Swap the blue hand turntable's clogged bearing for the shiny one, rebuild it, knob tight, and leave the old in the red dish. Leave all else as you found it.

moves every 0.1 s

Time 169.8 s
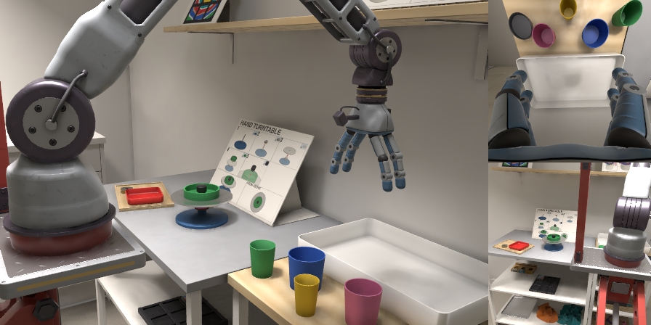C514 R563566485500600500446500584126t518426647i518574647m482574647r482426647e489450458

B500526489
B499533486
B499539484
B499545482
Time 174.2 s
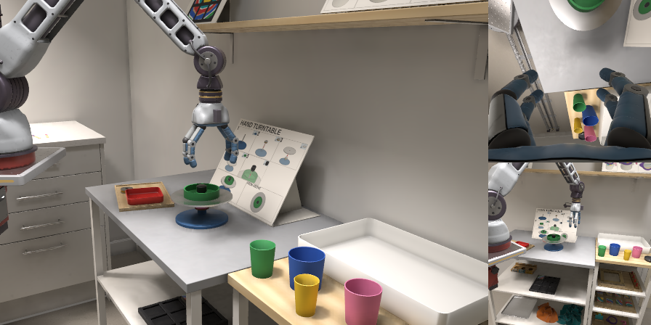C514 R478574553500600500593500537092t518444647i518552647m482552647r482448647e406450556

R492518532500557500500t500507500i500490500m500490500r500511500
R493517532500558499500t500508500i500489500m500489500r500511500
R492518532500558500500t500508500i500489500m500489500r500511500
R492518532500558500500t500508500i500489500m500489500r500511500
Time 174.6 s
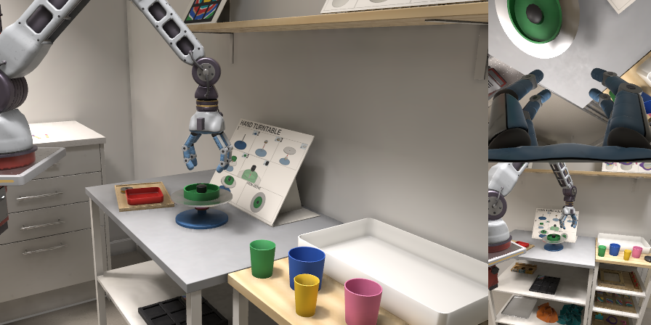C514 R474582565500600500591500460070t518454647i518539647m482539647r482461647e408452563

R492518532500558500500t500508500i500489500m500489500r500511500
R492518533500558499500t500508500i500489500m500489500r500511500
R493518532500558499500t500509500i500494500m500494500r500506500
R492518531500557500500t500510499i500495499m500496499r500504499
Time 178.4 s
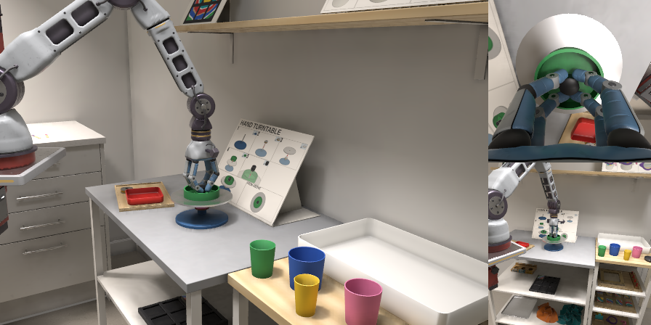C514 R467607596500600500424500435005t519491645i518512646m482506644r482493644e417465582

R501498500500447500500t499509496i500479490m500488495r500513494
R501498500500441500500t499509496m500486493r500516493
R501497500500438500500t498507497i500482492m500490495r500513494
R501497500500438499500t498505498i500486494m500493496r500510496
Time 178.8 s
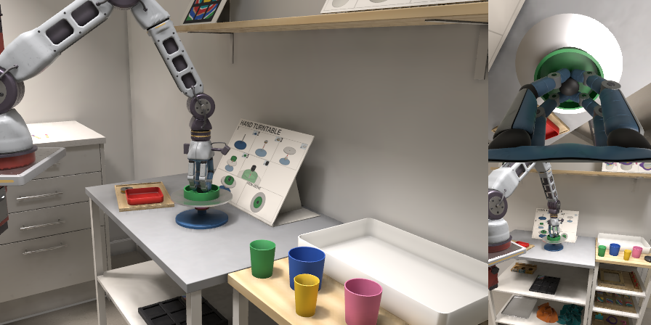C514 R467607595500600500490500401000t520494644i518509645m482504644r482494644e417465582

R501498501501438499500t498503499i500490497m500496498r500506498
R501498501501438500500t498501500i500493498m500499499r500503499
R501498501500438500500t498500500i500495498m500501500r500501500
R501498501500439500500t498499501i500496499m500502501r500500501
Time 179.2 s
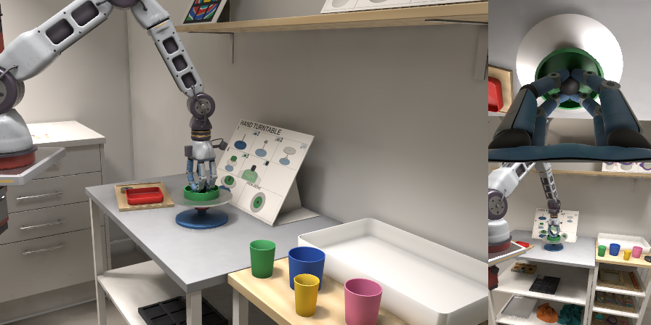C514 R467606595500600500568500427002t520493645i518510646m482505644r482494645e417465582

R501498501500439500500i500497499m500502501r500499501
R501499501500439500500t499498500i500498499m500503501r500498500
R500499501500438500500t499498500r500498500
R500499501500438500500i500499500r500497501
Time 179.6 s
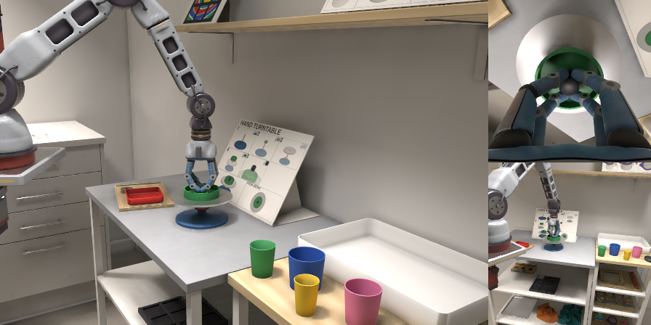C514 R467606595500600500600500503004t520491645i518510646m482506645r482493645e417465582

R500499501500439500500t499500501i500497500r500499501
R499499501500439501500r500499501
R499499501500439501500i500498500
R499499500500438500500m500502501
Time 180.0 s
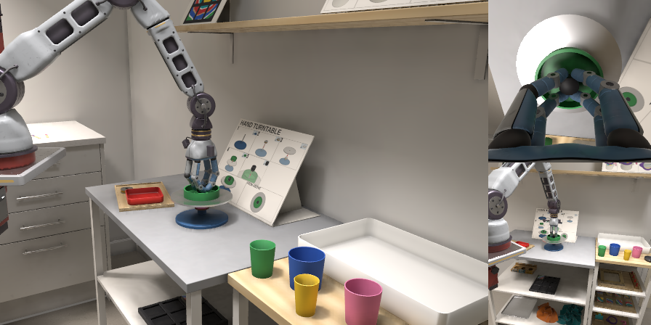C514 R467606596500600500564500577004t520491646i518510647m482507645r482492646e417465582

R499499500500438500500
R499499500500439500500m500502501r500499500
R499500500500439501500t499499500
R499499500500439500500
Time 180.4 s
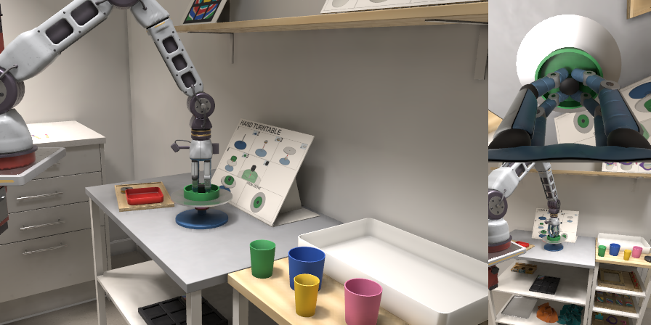C514 R467606596500600501485500599004t520491646i518511647m482507645r482492646e417465582

R500499500500439500500
R500499499500439500500
R500500499499438500500
R500499499500438500500
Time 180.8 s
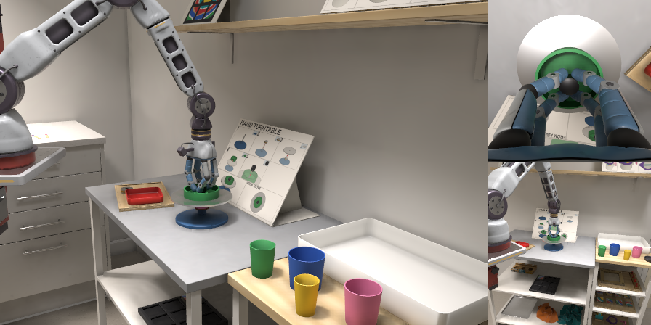C514 R467606596500600500416500554004t520491646i518511647m482508646r482492646e417465582

R500499500500438500500
R501500499500452500500
R501500500500474499500
hold
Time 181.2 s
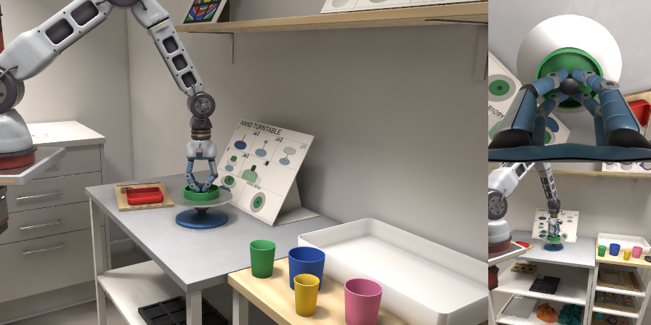C514 R467606596500600500400500492005t520491646i518511647m482508646r482492646e417465582

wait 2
Rt499499500i500499499m500502501r500498501
Rt499495500i500503499m500506501r500494501
Rt499491500i500507499m500510501r500490501
Rt499491501i500508500m500511501r500490501
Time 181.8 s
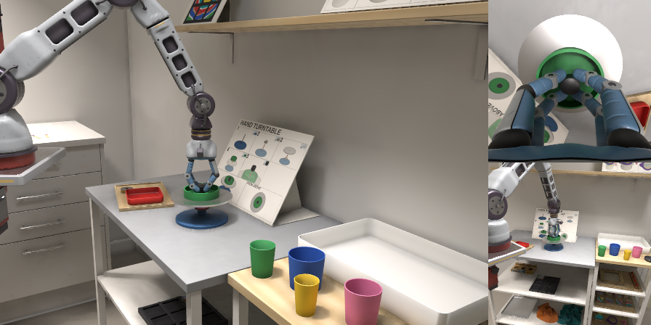C514 R467606596500600500400501491012t519486646i518514647m482512646r482487646e417465582

Rt499494501i500507500m500510501r500493500
Rt500497500i500504500
Ri500501500m500502500
hold
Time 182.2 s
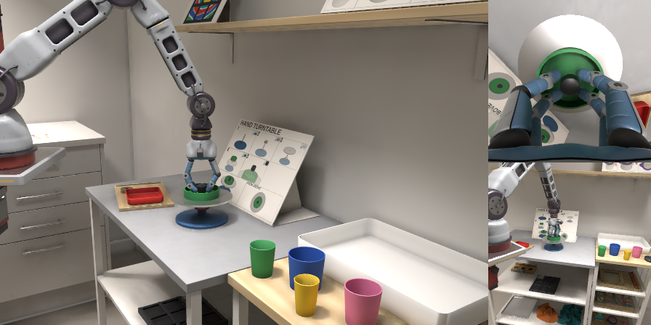C514 R467606596500600500400500492025t518480647i518520647m482521647r482480647e417465582

R499500500500507500500m500499500
R499500500500520500500
R500499500500536500500
R500500500500551500500
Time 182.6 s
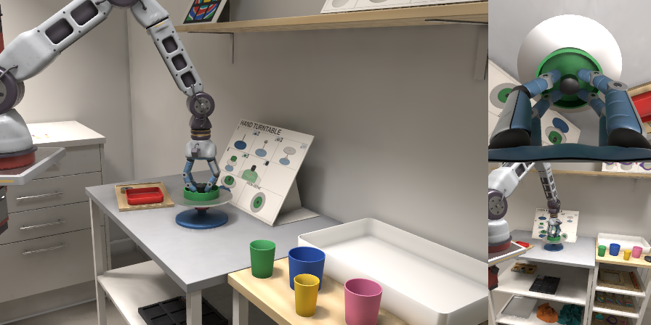C514 R467606596501600500401500517025t519480646i518520647m482520647r482480647e417465582

R500500500500560500500
R500500500500563500500
R500500500500563500500
R500500500500563500500
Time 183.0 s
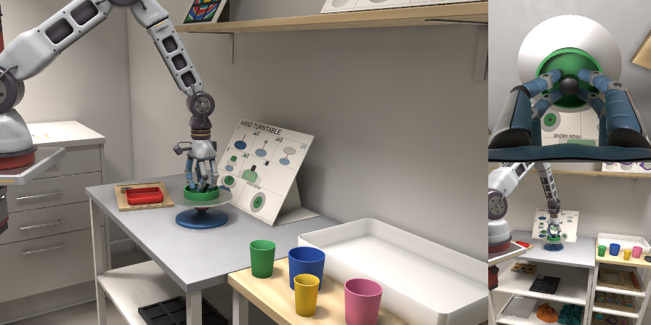C514 R467606596501600500447500585025t519480646i518520647m482520647r482480647e417465582

R500500500500563500500
R500500500500563500500
R500500500500563500500
R500500500500563500500
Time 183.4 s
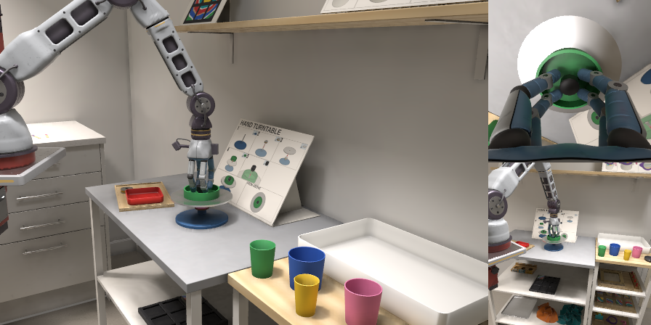C514 R467606596500600500531500595025t519480646i518520647m482520647r482480647e417465582

R500500500501563500500
R500500500501563500500
R500500499500564500500
R500500500500564500500
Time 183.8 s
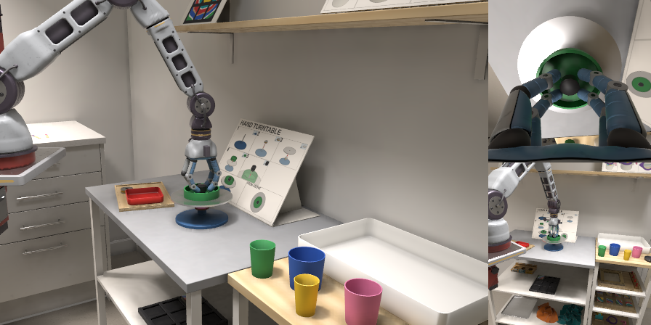C514 R467606596500600500593500537025t519480646i518520647m482520647r482480647e417465582

R500500500500563500500
R500500500500563500500
R500500500500563500500
R500500500500563500500
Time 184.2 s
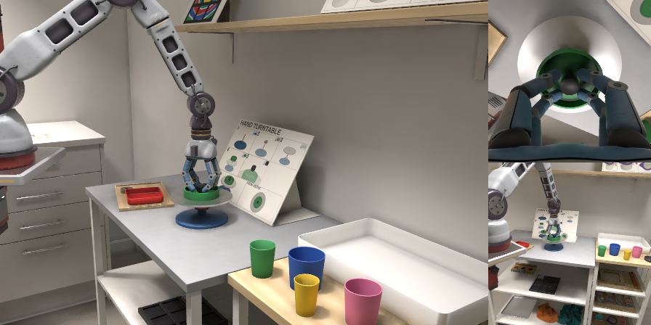C514 R467606596500600500588500452025t519480646i518520647m482520647r482480647e417465582

R500500500500563500500
R500500500500564500500
R500500500500564500500
R500500500500563500500
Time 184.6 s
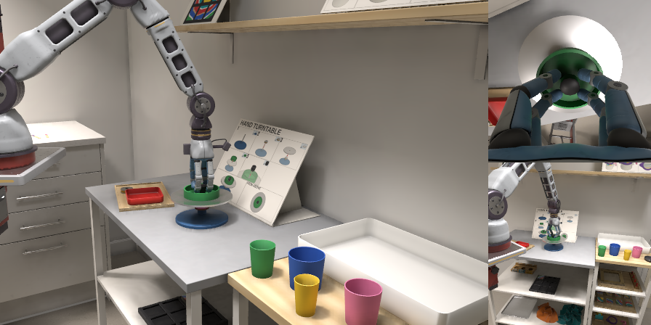C514 R467606596500600501519501402025t519480646i518520647m482520647r482480647e417465582

R500500500500563500500
R500500500499563500500
R500500500499563500500
R500500500500563500500
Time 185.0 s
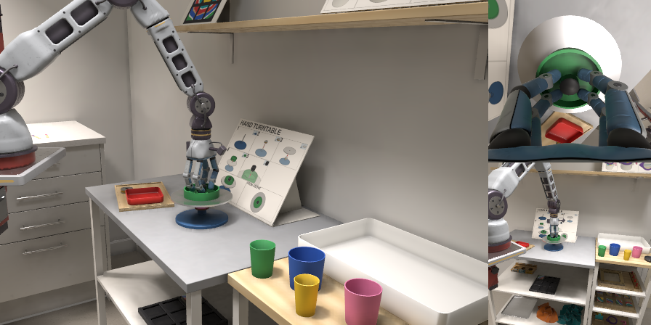C514 R467606596500600500437500422025t519480646i518520647m482520647r482480647e417465582

R500500500500550500500
R500500500500527500500
hold
R500500500500501500500
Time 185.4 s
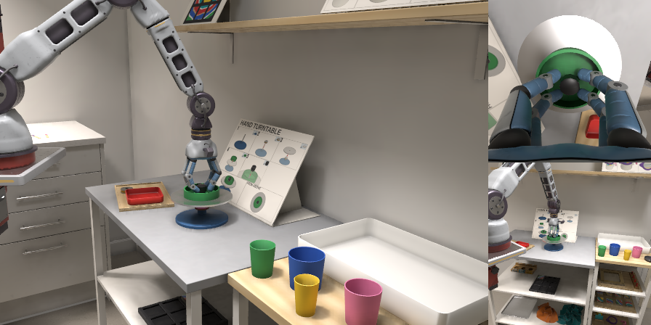C514 R467606596500600500409500458025t519480646i518520647m482520647r482480647e417465582

hold
Rt500501500i500498500m500497500r500502500
Rt500505500i500495500m500494500r500505500
Ri500495500
Rt500505500i500495500m500494500r500505500
